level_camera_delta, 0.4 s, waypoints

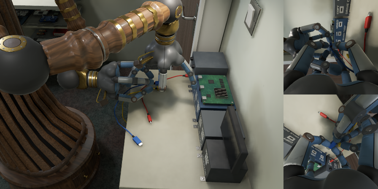R 71 579 655, 0 100 0, 5 0 100, 11, tips 0 -15 161, 116 0 177, 0 16 161, -116 0 177. L 26 571 659, 100 4 -4, -5 73 -69, 24, tips 0 22 179, 22 0 178, 0 -21 178, -21 0 179. Camera 679, 0 69 72, 100 0 0

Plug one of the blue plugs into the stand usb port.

R500500500500500500489t499511492i500500500m503484488r499500500 L497500500500500500501t500500500i502500500m500499501r499500500
